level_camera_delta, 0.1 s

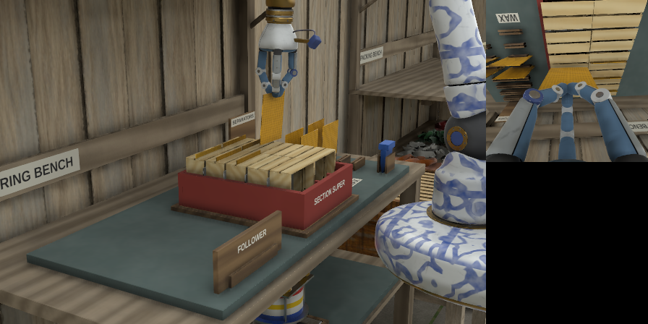R 70 247 1464, -5 100 0, -90 -4 -44, 0, tips 0 -6 146, 6 4 146, -8 5 146. Base. Camera 1373, 0 27 96, 100 1 0

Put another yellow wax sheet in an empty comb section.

R496500497500500501501t500509495i490494494m511492493 B500500500
